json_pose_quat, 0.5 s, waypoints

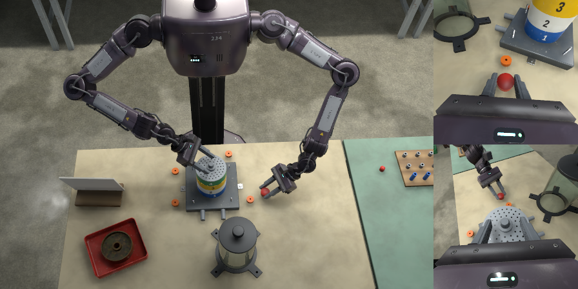R 402 -6 194, 23 73 -64, 95 -31 0, 60. L 447 214 34, 24 -73 -64, -95 -31 0, 34. Base. Camera 1251 -10 1643, -54 2 -84, 4 100 0
{"right": {"position": [0.402, -0.006, 0.194], "rotation": [0.249, -0.732, -0.534, -0.342], "gripper": 0.060}, "left": {"position": [0.447, 0.214, 0.034], "rotation": [0.248, 0.735, -0.531, 0.341], "gripper": 0.034}, "base": [0.000, 0.000, 0.000]}

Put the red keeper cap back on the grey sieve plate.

{"right": {"position": [0.479, -0.004, 0.234], "rotation": [0.249, -0.732, -0.534, -0.343]}, "left": {"position": [0.437, 0.165, 0.139], "rotation": [0.247, 0.736, -0.529, 0.343], "gripper": 0.000}}
